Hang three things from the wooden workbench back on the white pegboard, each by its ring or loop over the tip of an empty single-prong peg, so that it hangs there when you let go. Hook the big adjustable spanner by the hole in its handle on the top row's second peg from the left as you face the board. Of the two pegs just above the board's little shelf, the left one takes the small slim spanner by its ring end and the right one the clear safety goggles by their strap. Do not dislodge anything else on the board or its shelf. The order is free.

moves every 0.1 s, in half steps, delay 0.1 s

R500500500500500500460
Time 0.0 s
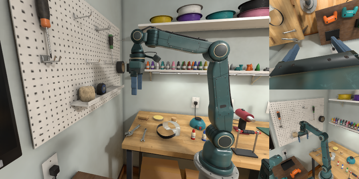C511 R501529384500600500478500402110

R497514509500494500460
R490534524499486502460
R484548537501482503500
R482552540501480503500
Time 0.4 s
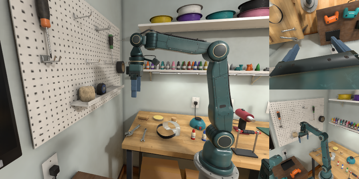C511 R499535389499600500486500401093

R482554542503478503460
R481558551506476502476
R478566564508472501500
R477574575511470499500
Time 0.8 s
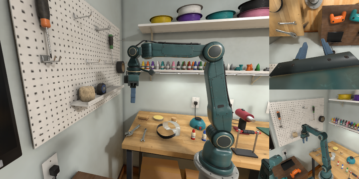C511 R495547399498600503503503400047

R478574579511470497500
R481574582514468496500
R485572583515468494500
R487570584515468492500
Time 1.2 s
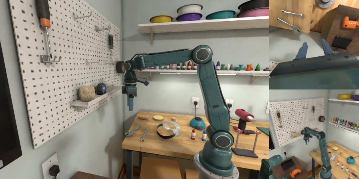C511 R492562415499599511525511404047

R490570585514470490500
R494570587515468488500
R497568585515468486500
R501570587516468482500
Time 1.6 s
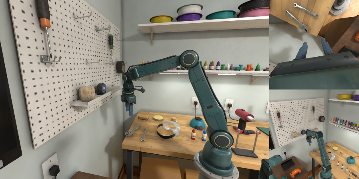C511 R490576433504598520547516413047

R504570583515470482500
R507568580513470481500
R508568578511470479500
R510570577510470476500
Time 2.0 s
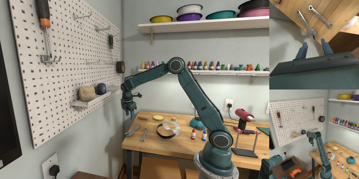C511 R492590450512594531566515427047

R514574572510472476500
R517578569508472477500
R519582563506472477500
R518578553503476480500
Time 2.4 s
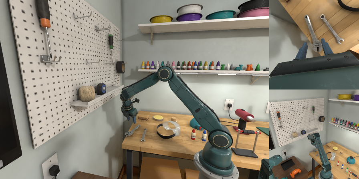C511 R495606464520590538581506442047

R514568534503482486500
R509546518500488494500
R506526508
R503510505501496498500
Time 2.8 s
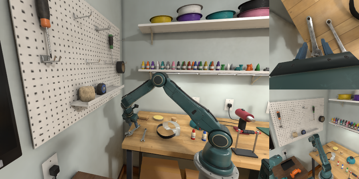C511 R497616469523589541587500450047

R500504500
hold
hold
hold
R499516504
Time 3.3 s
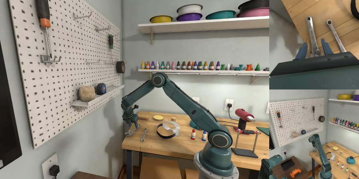C511 R497617469523588541587500451047

R497532508
R497540508
R496536505499500502500
R497528501
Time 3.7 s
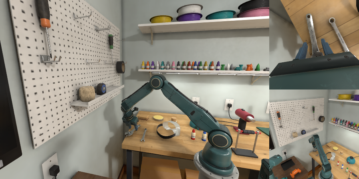C511 R497623470523588541587500451047

R499516502
R500508500
hold
R500502500500500500460
R500502500500500500460
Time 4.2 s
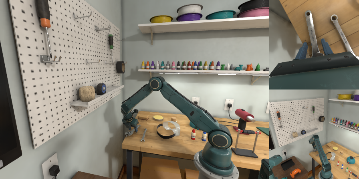C511 R497625470523588541587500451047

R500502500500500500460
R497502501500500500464
R500502500
hold
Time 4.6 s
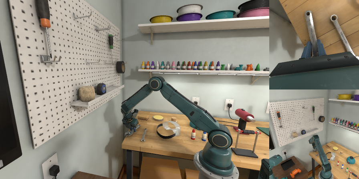C511 R497625470523588541587500451021

hold
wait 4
R500474500497498501500
R502444501496498505500
R504410501494494511500
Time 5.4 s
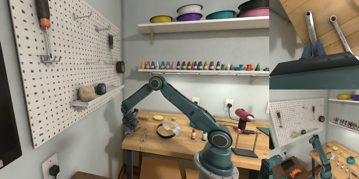C511 R497621470521589540588501452021

R506396496494490513500
R507390492495484515500
R506390487495482515500
R505390485496478518500
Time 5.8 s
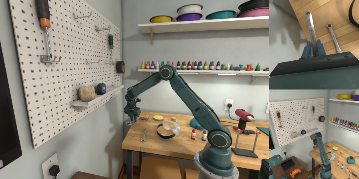C511 R498599469508592538592508461021

R503390478497476516500
R503390472499474516500
R501392466503472516500
R498396461505470516500
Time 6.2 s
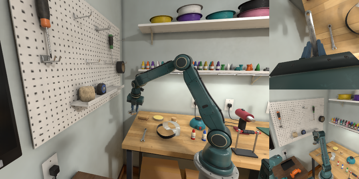C511 R499578464491592537596519477021

R494394456507466517500
R492398453508466515500
R491400451510466514500
R489406450510466514500
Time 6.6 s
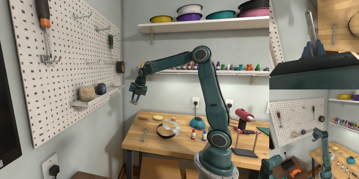C511 R497557454472588538596529502021

R488408447512466515500
R487408445515466513500
R485412444517466512500
R485414444517466512500
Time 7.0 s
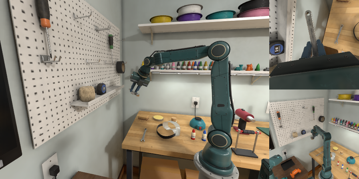C511 R494539443455581538589536527021

R486414442516468514500
R486416441516468514500
R486418441519468513500
R486418441519468513500
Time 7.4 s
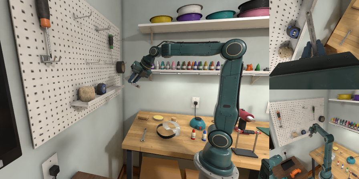C511 R492522431440572535577539551021

R484418440519468513500
R487418439521470513500
R487414437521470513500
R487414437520470515500
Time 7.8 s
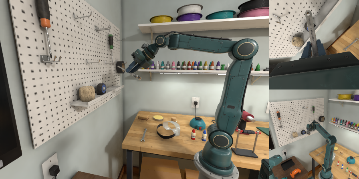C511 R489505419427561531560536571021

R486414436520470515500
R486408434522470516500
R487406437522472516500
R485402438522472516500
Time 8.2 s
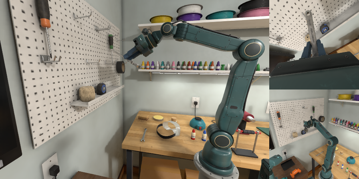C511 R486487406416549523541529587021

R480402441520474515500
R468402449518476515500
R461404459516480514500
R457422477514486509500
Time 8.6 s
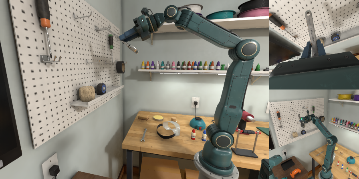C511 R480467396409539514523520595021

R458444492509492505500
R468470500
R485486501501500503500
hold
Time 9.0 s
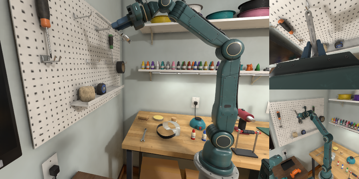C511 R474460394408536512519516597021

R500498500
hold
hold
hold
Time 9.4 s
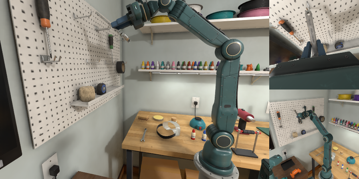C511 R474459394408536512519516597021

R495490503
R489482503499498502500
R482476504
R478476503
R478480503
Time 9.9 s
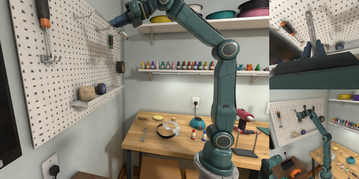C511 R471456395407535512518516597021

R480486502502500501500
R487492502
R491498501
R493506502
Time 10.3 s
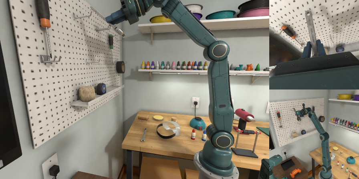C511 R468454396407535512518515597021

R493512502
R493516502
R493518502499500502500
R485524501500500513500
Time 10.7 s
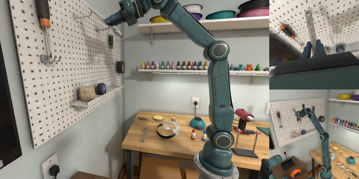C511 R466456396407535512518516597021

R478530501503500524500
R474532502503502530500
R472530503501502534500
R467526504502502537500
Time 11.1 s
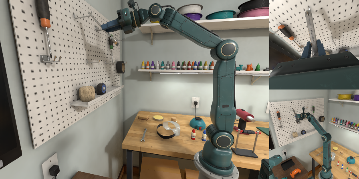C511 R462462396403520513516517597021

R465522503504502537500
R463516504504502537500
R459514503504502537500
R456510506504504537500
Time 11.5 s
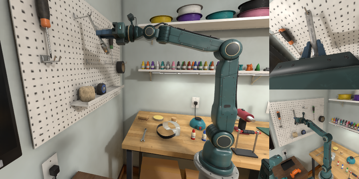C511 R454467397401493514513519597021

R456508506504504537500
R456508506504504537500
R458508507505504535500
R473506504505502523500
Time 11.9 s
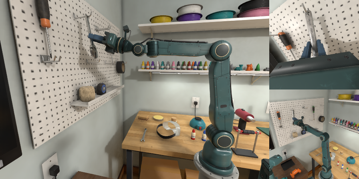C511 R445469398407468516511519598021

hold
R500500500
hold
hold
R500500500500500500540
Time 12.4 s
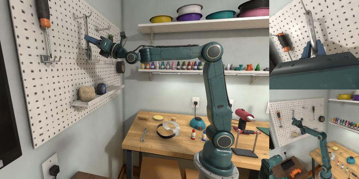C511 R443470399409461516510518598021

R500500500500500500540
R500500500500500500540
R500500500500500500540
R500500500500500500537
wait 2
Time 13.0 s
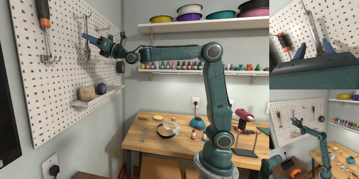C511 R443470399409461516510518598061

hold
R507500498
R518500496
R539500492
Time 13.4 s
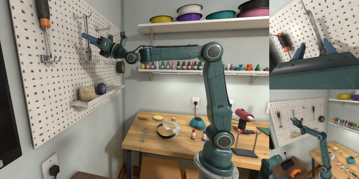C511 R444470399409461516510518598062

R559500488
R566498484
R559500486
R541500491
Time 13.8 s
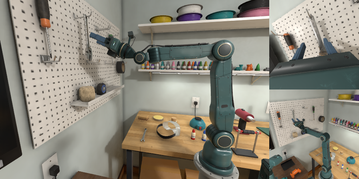C511 R455470396409461516510517598062

R520500496
hold
hold
hold
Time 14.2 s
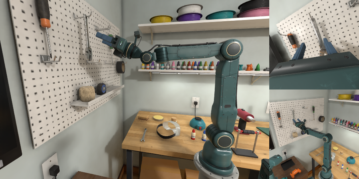C511 R459470395409461516510518598062

R511526504495500496478
R524554510490500492500
R525584525484502484500
R516600541480506477500
R508610553479510470500
